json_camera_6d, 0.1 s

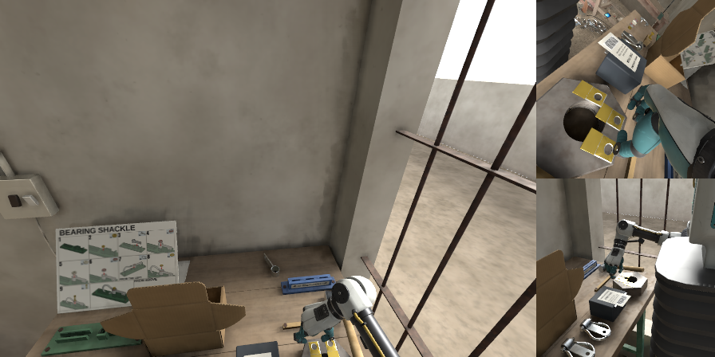R 134 481 637, 0 88 47, -100 4 -8, 26, tips 16 19 106, 16 75 107, 6 44 74, -10 40 66, -21 39 60. Base. Camera 789, 0 -88 -47
{"arm": {"position": [0.134, 0.481, 0.637], "rotation": [0.093, 0.466, -0.880, -0.996, 0.042, -0.083], "gripper": 0.026, "thumb": [0.016, 0.019, 0.106], "index": [0.016, 0.075, 0.107], "middle": [0.006, 0.044, 0.074], "ring": [-0.010, 0.040, 0.066], "little": [-0.021, 0.039, 0.060]}, "base": [0.000, 0.000, 0.000]}

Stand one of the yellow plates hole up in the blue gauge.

{"arm": {"position": [0.135, 0.496, 0.640], "rotation": [0.093, 0.465, -0.880, -0.996, 0.042, -0.083], "gripper": 0.025, "thumb": [0.016, 0.018, 0.106], "index": [0.016, 0.075, 0.107], "middle": [0.006, 0.044, 0.075], "ring": [-0.010, 0.040, 0.066], "little": [-0.021, 0.039, 0.060]}, "base": [0.000, 0.000, 0.000]}
